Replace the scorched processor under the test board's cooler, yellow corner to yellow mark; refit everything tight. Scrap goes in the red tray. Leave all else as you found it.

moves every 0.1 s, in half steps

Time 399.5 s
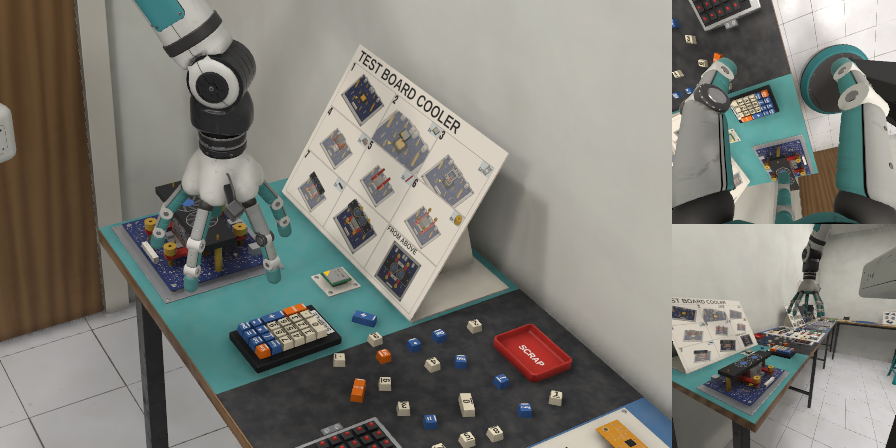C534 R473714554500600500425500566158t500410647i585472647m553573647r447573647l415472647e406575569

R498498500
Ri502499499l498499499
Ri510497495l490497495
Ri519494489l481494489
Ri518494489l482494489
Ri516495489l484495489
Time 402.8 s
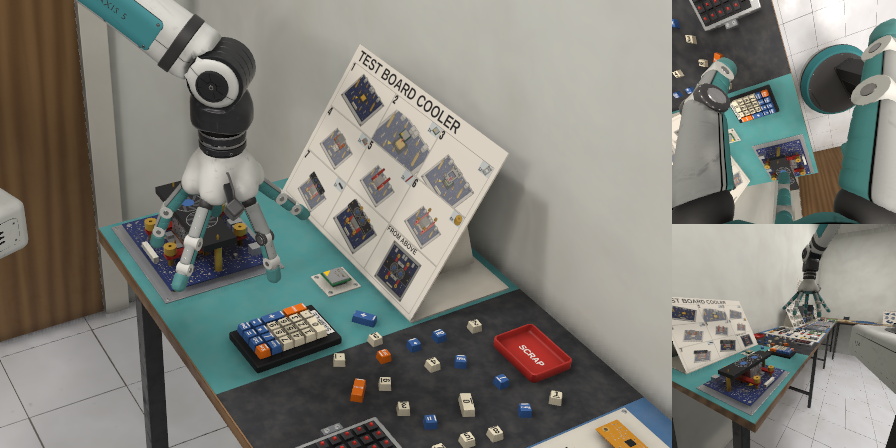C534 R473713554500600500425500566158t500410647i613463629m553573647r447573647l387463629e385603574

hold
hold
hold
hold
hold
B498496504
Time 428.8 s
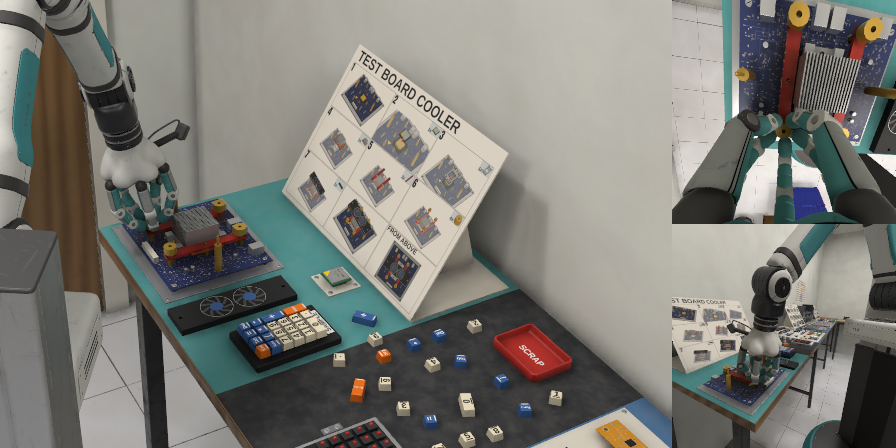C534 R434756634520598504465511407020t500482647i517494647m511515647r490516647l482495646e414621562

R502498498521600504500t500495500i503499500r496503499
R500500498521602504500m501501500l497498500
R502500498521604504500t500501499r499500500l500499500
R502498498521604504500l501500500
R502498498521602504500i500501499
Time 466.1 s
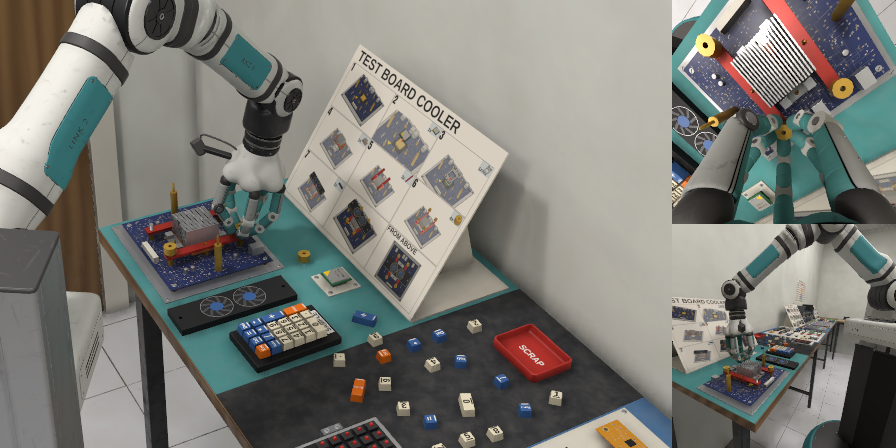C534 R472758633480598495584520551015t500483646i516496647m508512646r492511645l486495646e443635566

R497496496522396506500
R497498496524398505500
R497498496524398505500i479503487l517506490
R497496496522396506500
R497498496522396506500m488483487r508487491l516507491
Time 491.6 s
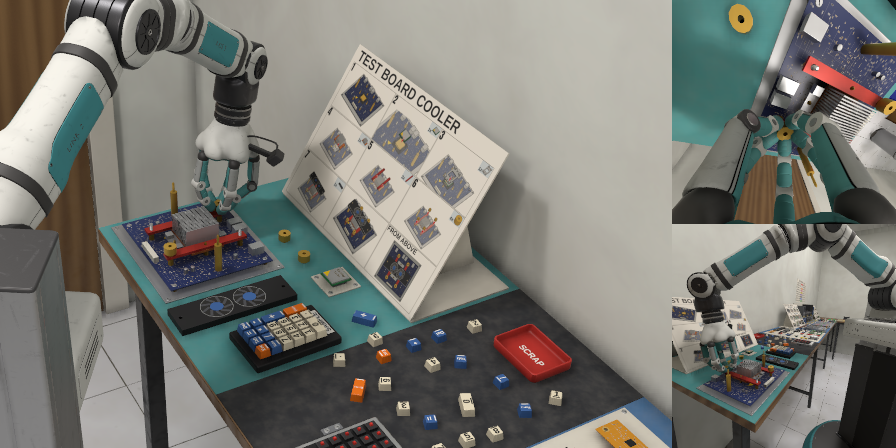C534 R462758650486598485402485489015t500485646i515495648m509514647r491513647l486496646e437646577

R501498496514396518500
R501498496514396518500
R501498496511410514500
R501498496508432511500
R501498496504460507500i480507487m492481488r511484488l518502490
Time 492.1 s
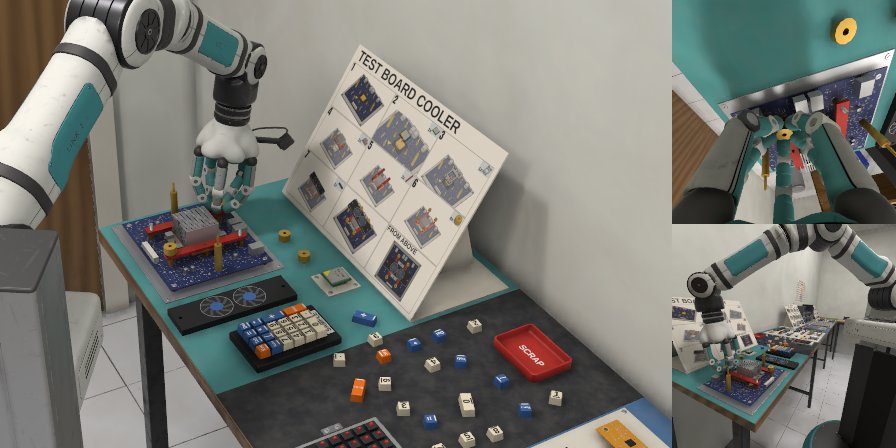C534 R462758650487598485440480422015t500485646i514496647m508514647r490513647l485496646e437646577

hold
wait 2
Rt500507497i488504494m496489494r507491494l510502495
R501496496t500501500i499500500m500499500r501499500l501500500
R501494496t500499500i501500500m500501500r500501500l499500500
R499492496500506500500
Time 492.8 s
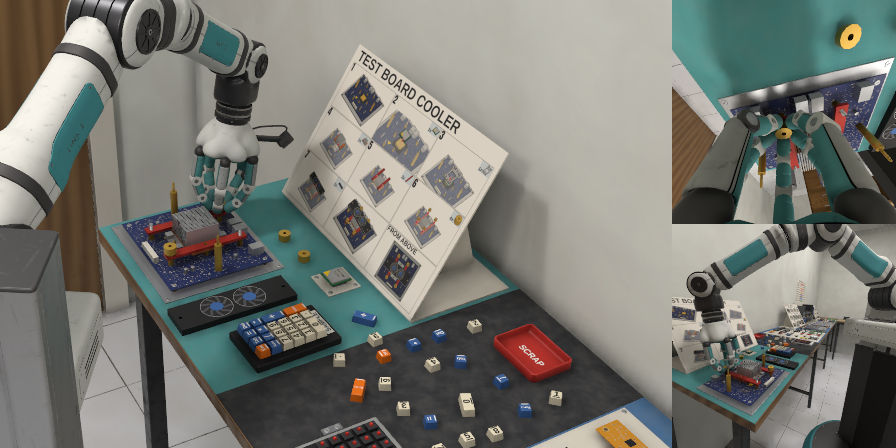C534 R462758650486598484443479421019t500483646i516495648m508515647r489514648l483495647e437646577

R500492498497526496500t500500499i501500499m501500499r500500499l500500499
R500490498492550491500t500500499m501501499r499501499l500500499
R500492498487574488500t500497499i503499499m503503500r497503499l497499499
R500496498487592484500m502503500
R502498498486600482500r498502500
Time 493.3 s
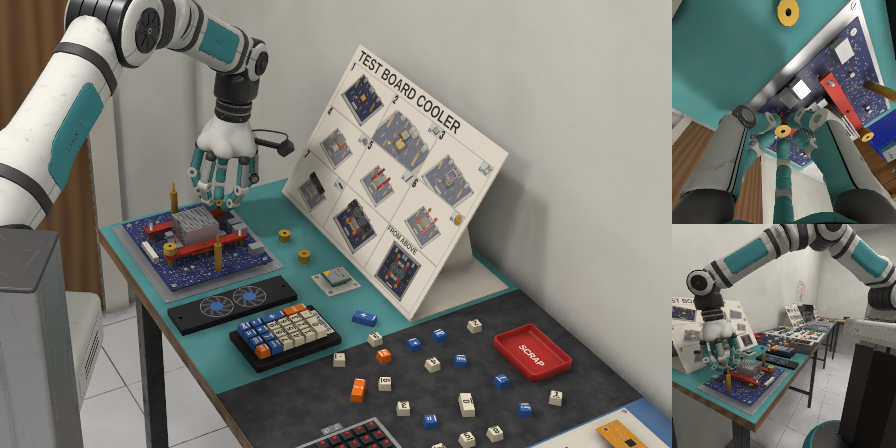C534 R462757650486598484406482470025t500480645i519495646m511517647r487516647l480494646e437646577

R500498498486602482500i503499500m501501500r499502500
R500498498487602484500t500499501i502499500m502500500r500501500l500499500
R500498498487602484500
R500498498486602482500
R500498498484602483500
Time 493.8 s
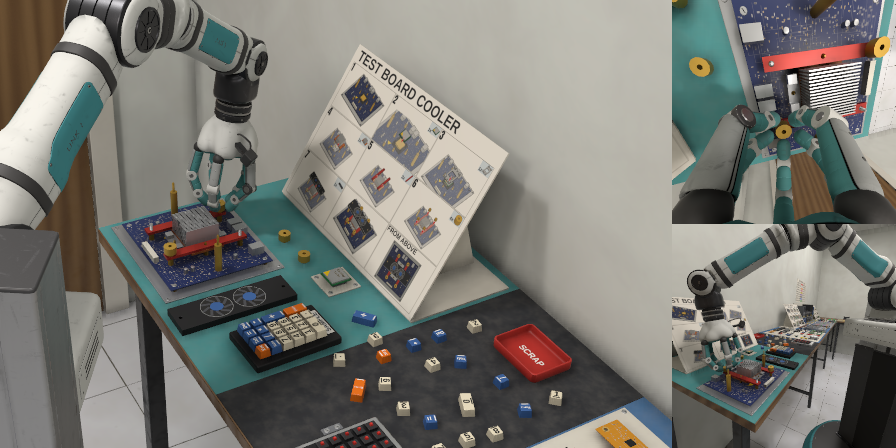C534 R462756650486598485415496552027t500479646i521494646m512518646r487518647l480493646e436645577

R500498498485602485500
R500498498487602484500
R500498498486602482500
R500498498486602482500
R500498498486602482500
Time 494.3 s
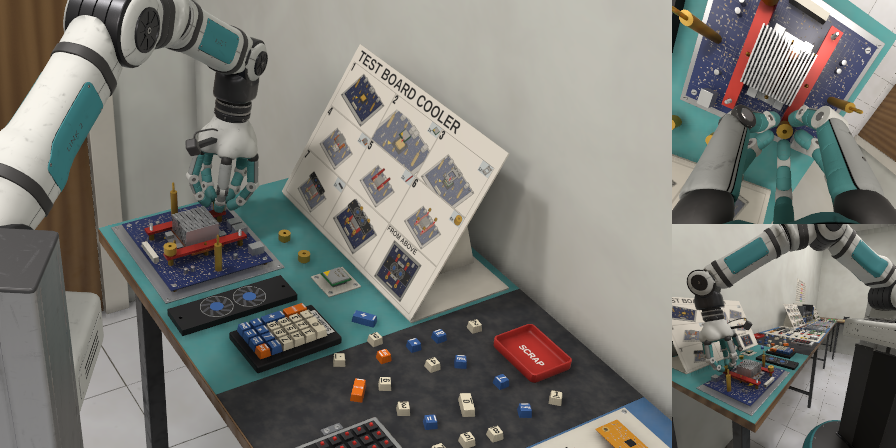C534 R462756650486598484493515599027t500479646i521494646m513518647r487518647l480493646e436646577

R500498498487602484500
R500498498487602484500
R502498498485602485500
R500498498484602483500
R500498498486602482500
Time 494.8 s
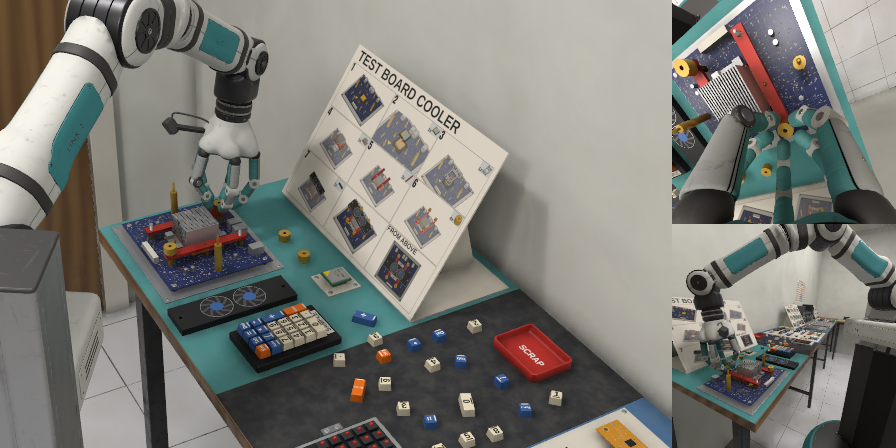C534 R462757650486598484583520553027t500479646i521494646m513518647r487518647l480493646e437646577

R500498498486602482500
R500498498487602484500
R500498498487602484500
R500498498486602482500
R500498498486600482500
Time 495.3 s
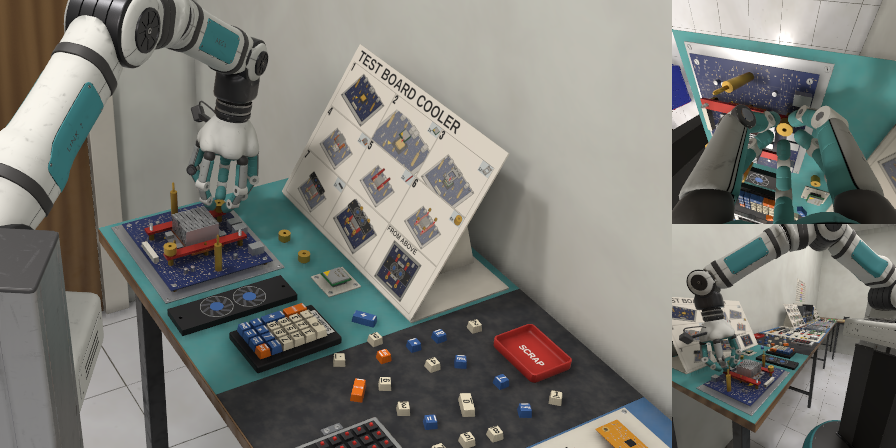C534 R462756650486598484592507462027t500479646i521494646m513518647r487518647l480493646e437646577

R500500498489586486500
R500502498492568489500
R500502498494540493500
hold
hold
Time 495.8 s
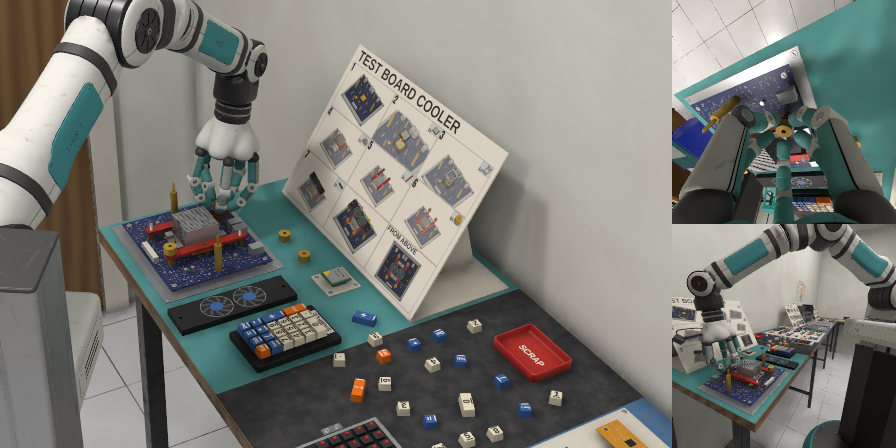C534 R462757650486598484569498428027t500479646i521494646m513518647r487518647l480493646e437646577

hold
R500502498t500503500i497500500m498498500r502497500l502501500
R500506498t500505500i496501500m497496500r503496500l504501500
Ri496501500r504496500
R500500498500498502500t500505500i495502500m497496500r504496500l504501500
Rt500499500i495502500m497496500r504495500l504502500
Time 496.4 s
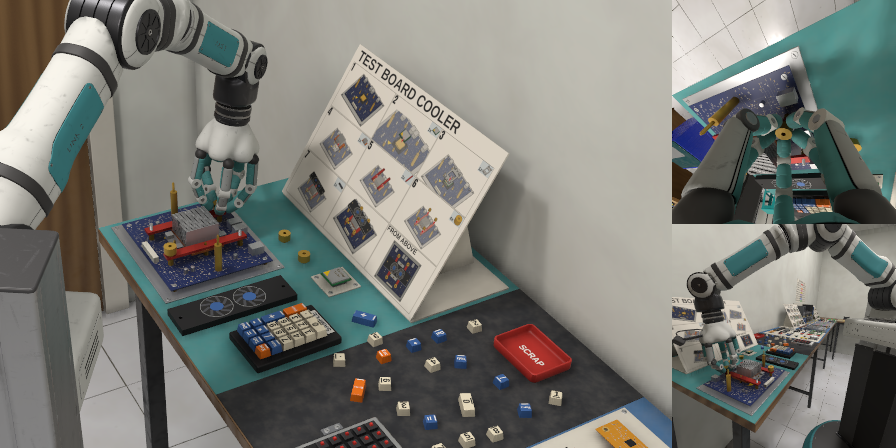C534 R462758650486598484569498428019t500483647i518494647m510514647r490514647l483494646e437646578

R502500498500496500500t500499500i500500499m500499500r501499499l505502500
R502500498503476504500t500506497i493502496m496494496r504494495l506502496
R500500498507452507500t500512494i487504492m493489492r508489491l512504492
R500498498511428512500t500513494i484505491m491487491r510487491l515505490
R500498498513410516500t500510495i488504493m494490493r508490493l512505493
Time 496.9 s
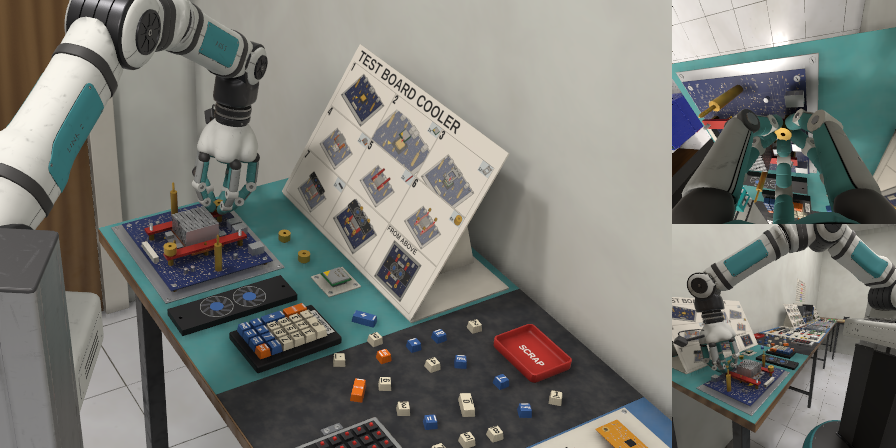C534 R462758650486598484589505454015t500484646i516495646m508513646r491512646l485494646e437647578

R500498498514400518500t500511494i486504492m493488492r509489492l513505492
R500496498514398518500t500513493i484504491m492486491r510487491l516507490
R500496498514398518500t500514492i483504490r510486490l517507489
R500496498516398517500r510487491
R499496496516398517500l516507490
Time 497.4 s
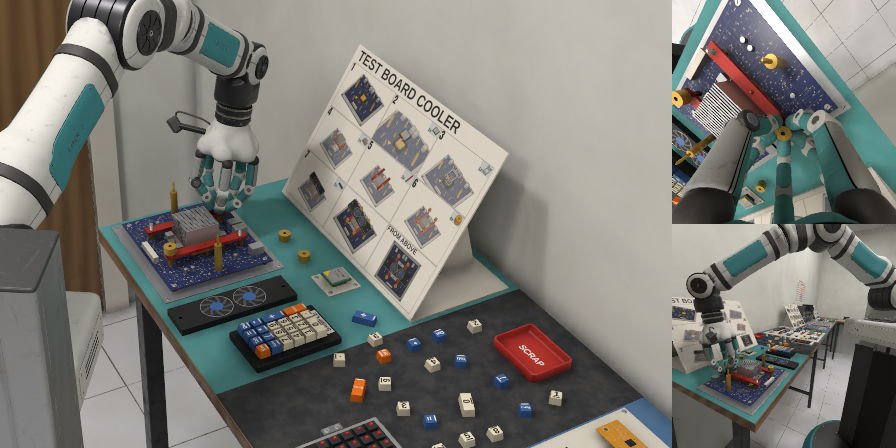C534 R462758650486598484591519536014t500484647i516495646m508513646r491511645l485494646e437647578

R499496496514398518500
R500496498514398518500
R499496496514398518500i481504489m491485490
R499496496514398518500
R499498496514396518500r508487492l514506491
